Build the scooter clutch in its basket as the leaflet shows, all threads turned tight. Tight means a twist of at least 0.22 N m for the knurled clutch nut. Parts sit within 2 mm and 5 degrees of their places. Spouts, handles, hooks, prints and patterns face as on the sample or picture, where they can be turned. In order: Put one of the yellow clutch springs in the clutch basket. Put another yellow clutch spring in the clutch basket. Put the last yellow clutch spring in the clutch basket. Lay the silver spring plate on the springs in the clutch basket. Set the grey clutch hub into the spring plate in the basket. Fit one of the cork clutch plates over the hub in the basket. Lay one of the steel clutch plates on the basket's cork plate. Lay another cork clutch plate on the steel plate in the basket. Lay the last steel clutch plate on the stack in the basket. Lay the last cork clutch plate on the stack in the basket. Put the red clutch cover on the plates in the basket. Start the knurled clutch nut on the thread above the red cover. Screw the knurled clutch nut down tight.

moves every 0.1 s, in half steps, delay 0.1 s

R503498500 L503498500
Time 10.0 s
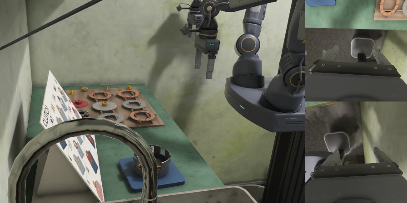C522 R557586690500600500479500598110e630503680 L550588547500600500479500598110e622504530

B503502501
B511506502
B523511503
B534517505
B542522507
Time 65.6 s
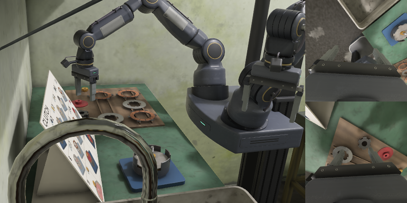C522 R437628572500600500422500563076e496533609 L579586452500600500412500548110e635510504

R489550515
R499530506500500500500
R503512500
hold
hold
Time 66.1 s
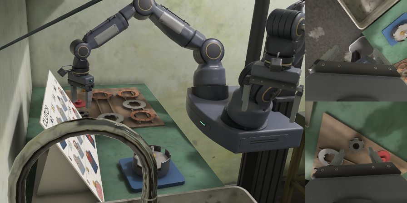C522 R433639578500600500421500562076e492539611 L579586452500600500412500548110e635510504

hold
hold
hold
R502498499
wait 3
R501508502500488500500
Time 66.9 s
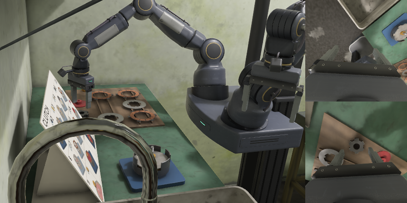C522 R433639578500600500421500562076e492539610 L579586452500600500412500548110e635510504

R501516502500476500500
R500520503500470500500
R500520503500468500500
R501520502500466500500
R501518502498468501500
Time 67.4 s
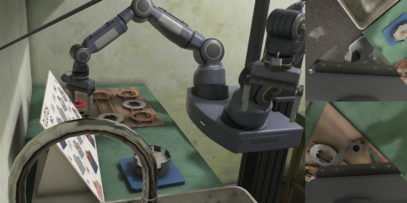C522 R433644578500600500409500541076e490542611 L579586452500600500412500548110e635510504

R501522502498472501500
R501524502501478502500
R502520499
R503514500500498500500
R503508500
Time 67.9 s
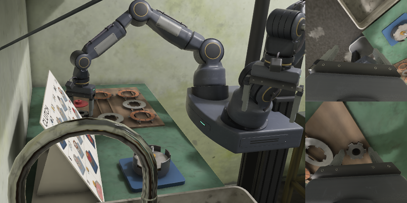C522 R433650578500600500403500523076e488546612 L579586452500600500412500548110e635510504

R501502502
hold
R501498502500500500460
R501498502500500500460
R503498500500500500460
R503498500500500500460
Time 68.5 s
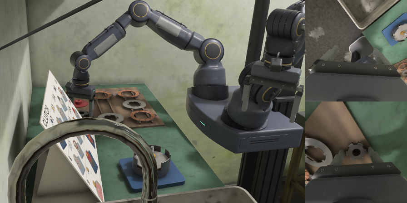C522 R433650578500600500403500522070e488547612 L579586452500600500412500548110e635510504

R500498500500500500490
R500498500500500500490
R503498500500500500490
hold
hold
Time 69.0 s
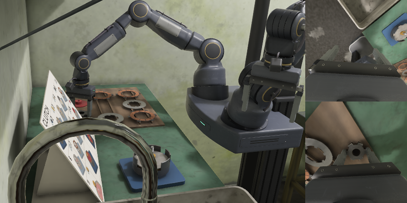C522 R433650578500600500403500523061e488547612 L579586452500600500412500548110e635510504

hold
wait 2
R501480502
R502458499
R505428494
R512408486
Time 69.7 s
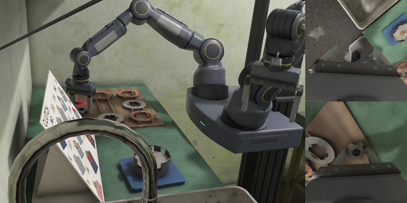C522 R433645578500600500403500522061e489544612 L579586452500600500412500548110e635510504

R528414464
R546436441500498500500
R558454423e522466476
R563468420
R566480417
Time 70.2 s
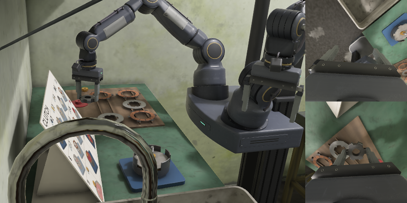C522 R444627563500600500402500522061e496532609 L579586452500600500412500548110e635510504

R566484414
R566488414500498500500
R565488416
R565488416
R566488417
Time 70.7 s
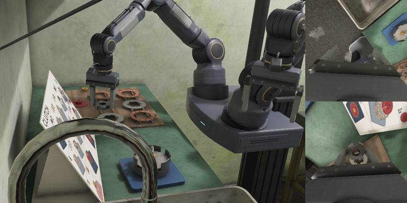C522 R462624540500600501402499521061e501528597 L579586452500600500412500548110e635510504

R566490417499498498500
R565488416
R563488417
R565488416498498501500
R566488417
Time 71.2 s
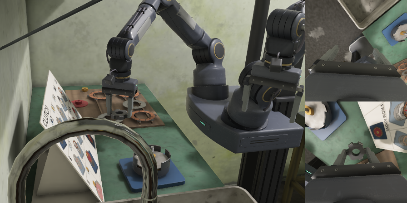C522 R479622516500600500402500520061e506527582 L579586451500600500412500548110e635510504

R566488417
R564488418
R565490416
R564492418500498500500
R562500422
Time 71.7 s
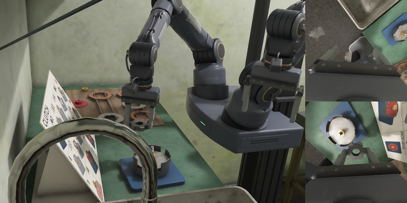C522 R497620492500600500402500519061e514531565 L579586451500600500412500548110e635510504

R548516440
R532530462
R514528482
R505516496
hold
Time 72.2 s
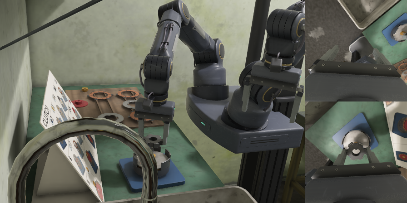C522 R507626480500600500402500518061e520539552 L579586451500600500412500548110e635510504

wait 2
R501496502
R501498502
R501510502
R501524502
R500534503
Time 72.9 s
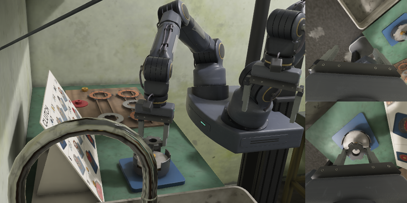C522 R507627480500600500402500518061e520540552 L579586451500600500412500548110e635510504

R501534504
R502528503
R502520503
R501514502
R501512502
